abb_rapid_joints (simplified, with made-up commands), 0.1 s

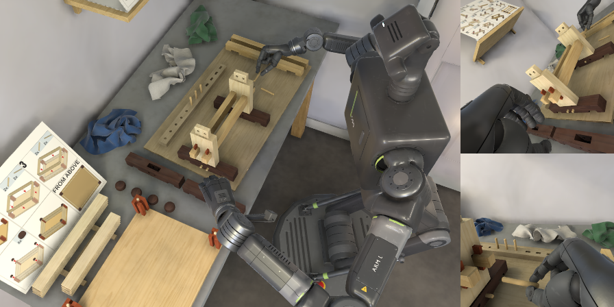R joints -47 33 47 127 76 -34 23, 314 -429 113, 52 49 -70, 81 -53 24, 0, tips 16 37 124, 17 55 126, 6 45 63, -10 43 56, -22 42 51. L joints 63 58 -60 106 112 -45 -50, 471 130 192, 23 -38 -90, -18 89 -42, 26, tips 15 -27 125, 21 -68 126, 4 -67 125, -12 -68 121, -27 -70 109. Torso joints 291. Base. Camera 412 679 1223, 2 -55 -83, -100 2 -3
T_ROB_R: MoveAbsJ [-47.1,33.4,47.2,127.2,75.8,-34.2,23.3], v10, fine, tool0;
T_ROB_R: g_MoveTo 0.0;
T_ROB_R: Set_thumb [15.8,37.3,124.1];
T_ROB_R: Set_index [16.8,55.3,126.0];
T_ROB_R: Set_middle [6.5,44.8,63.1];
T_ROB_R: Set_ring [-10.3,43.0,55.6];
T_ROB_R: Set_little [-22.1,41.7,50.9];
T_ROB_L: MoveAbsJ [62.6,58.1,-59.8,106.2,112.3,-44.8,-49.8], v10, fine, tool0;
T_ROB_L: g_MoveTo 25.9;
T_ROB_L: Set_thumb [14.9,-26.6,124.5];
T_ROB_L: Set_index [21.4,-67.5,125.6];
T_ROB_L: Set_middle [3.9,-67.3,125.3];
T_ROB_L: Set_ring [-12.2,-67.6,121.4];
T_ROB_L: Set_little [-27.1,-69.7,109.4];
Set_torso [291.4];
Set_base [0.0,0.0,0.0];

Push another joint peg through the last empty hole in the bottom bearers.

T_ROB_R: MoveAbsJ [-46.5,33.1,45.9,127.2,74.3,-33.8,23.7], v60, fine, tool0;
T_ROB_R: Set_thumb [17.7,46.2,121.2];
T_ROB_R: Set_index [18.0,45.5,122.7];
T_ROB_R: Set_ring [-10.7,42.5,56.1];
T_ROB_R: Set_little [-21.5,41.9,51.6];
T_ROB_L: Set_thumb [14.8,-26.7,124.5];
T_ROB_L: Set_ring [-12.2,-67.1,121.4];
T_ROB_L: Set_little [-28.0,-69.2,109.5];
Set_base [0.0,-0.1,0.0];
